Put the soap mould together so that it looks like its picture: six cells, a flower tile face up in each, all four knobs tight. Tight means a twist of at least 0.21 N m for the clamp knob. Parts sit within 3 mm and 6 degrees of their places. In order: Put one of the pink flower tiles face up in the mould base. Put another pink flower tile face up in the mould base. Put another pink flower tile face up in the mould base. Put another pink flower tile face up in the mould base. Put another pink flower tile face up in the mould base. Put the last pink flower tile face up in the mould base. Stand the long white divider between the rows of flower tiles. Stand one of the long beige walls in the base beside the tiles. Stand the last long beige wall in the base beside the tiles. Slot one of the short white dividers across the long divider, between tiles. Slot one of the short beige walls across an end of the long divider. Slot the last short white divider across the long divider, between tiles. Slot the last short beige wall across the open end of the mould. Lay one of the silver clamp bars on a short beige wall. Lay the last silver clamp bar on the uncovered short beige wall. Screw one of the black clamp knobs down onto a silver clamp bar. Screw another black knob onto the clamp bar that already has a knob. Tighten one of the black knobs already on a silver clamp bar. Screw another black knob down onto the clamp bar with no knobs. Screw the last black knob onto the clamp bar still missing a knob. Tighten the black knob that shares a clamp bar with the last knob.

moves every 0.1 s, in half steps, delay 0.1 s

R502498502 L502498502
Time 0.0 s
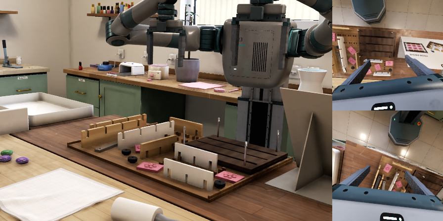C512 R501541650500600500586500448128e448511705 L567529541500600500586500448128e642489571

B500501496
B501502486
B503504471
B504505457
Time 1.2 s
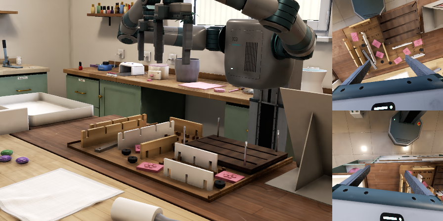C512 R484541693500600500556500417128e459511765 L498529567500600500556500417128e579489562

B505506449
B504505462
B502503476
hold
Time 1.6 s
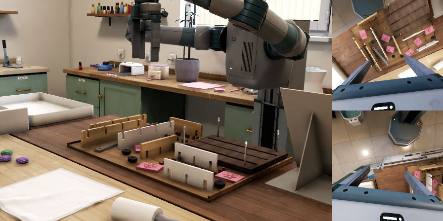C512 R482541706500600500546500411128e466511780 L482529578500600500546500411128e561489564

hold
hold
hold
hold
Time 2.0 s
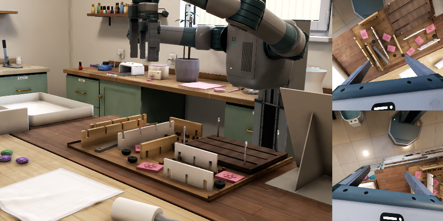C512 R482541706500600500546500411128e466511780 L482529579500600500546500411128e561489564

L511518505500492500460e508502493
L523542509500482500460e522502482
L537576516500462500460e541502470
L551604521500442500474e549516462
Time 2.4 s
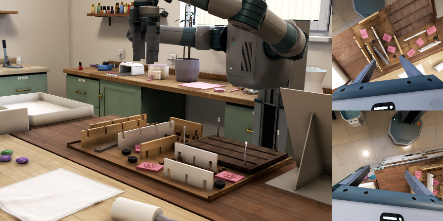C512 R482541706500600500546500411128e466511780 L483533579500600500551500414087e563489563

L560624525500422500500
L563636528502410500500
L565640529502402500500
L563642528502402500500
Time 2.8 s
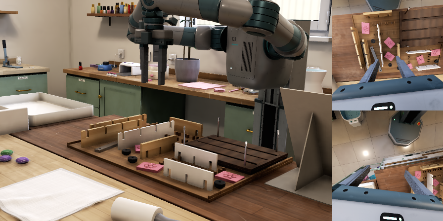C512 R482541706500600500546500411128e466511780 L493555584500600499585500447062e573496555

L559642527502410500500
L552644524502422500500
L537644518502448500500
L522638511500470500500
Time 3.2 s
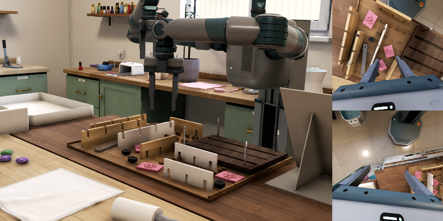C512 R482541706500600500546500411128e466511780 L501575587500600500599500486062e577504551

L511616505
L505588503
L503558503
L502534502
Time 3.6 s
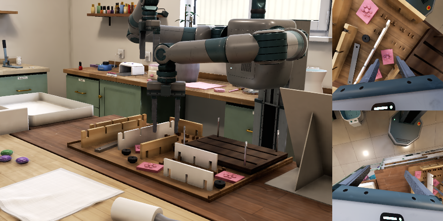C512 R482541706500600500546500411128e466511780 L502595588500600500600500494062e578515550

L502518500
hold
L502504500
hold
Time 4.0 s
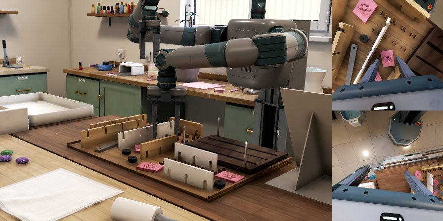C512 R482541706500600500546500411128e466511780 L502597588500600500600500494062e578517550

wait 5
L503496503
hold
hold
hold
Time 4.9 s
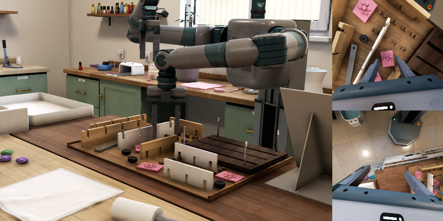C512 R482541706500600500546500411128e466511780 L502597588500600500600500494062e578517550

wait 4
L502508498
L500516498502500500500
L500526498
L500528498
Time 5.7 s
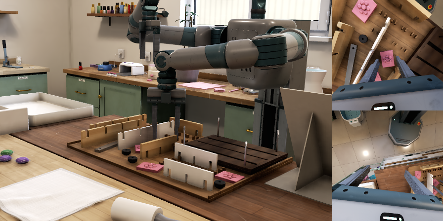C512 R482541706500600500546500411128e466511780 L502599588500600500600500494062e578518550

L502524500
L502518500
L502510500
hold
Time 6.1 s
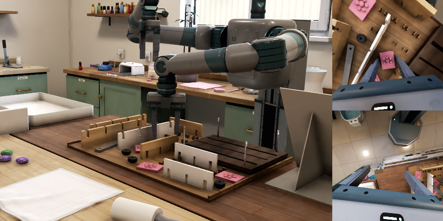C512 R482541706500600500546500411128e466511780 L502603588500600501600500494062e578520550

hold
hold
L502498500500500500460
L502498500500500500460
L502498500500500500460
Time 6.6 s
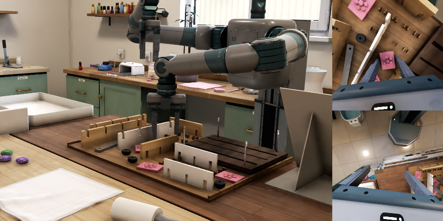C512 R482541706500600500546500411128e466511780 L502603587500600501600500494049e578520550

L502498502500500500490
L502498502500500500490
L502498502500500500490
L502496500
L502488500
L502476500
L502452500
